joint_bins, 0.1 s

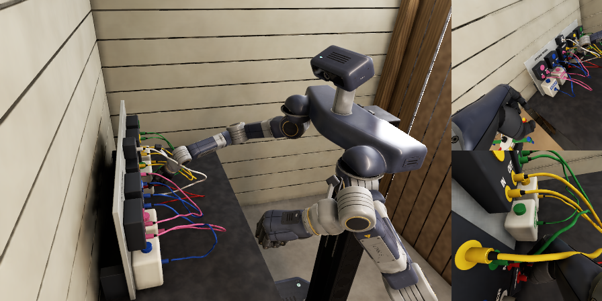R joints 45 65 -84 64 31 -65 148, 682 -365 133, 70 22 -68, -11 -91 -41, 0, tips 14 41 124, 16 57 126, 7 45 63, -10 43 56, -22 41 51. L joints 82 76 -38 100 103 -95 -5, 407 343 441, 11 -25 -96, -88 43 -22, 12, tips 15 -28 124, 16 -66 125, 6 -44 75, -10 -40 66, -21 -39 59. Torso joints 661. Base. Camera 659 848 1014, -23 -83 -51, -97 25 2

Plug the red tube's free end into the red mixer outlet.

128 128 128 128 128 128 128 0 127 118 131 126 138 131 127 128 131 128 126 130 129 126 130 128 128 128 128 128 128 128 33 128 128 128 128 128 128 128 128 128 128 128 128 128 128 128 128 128 128 128
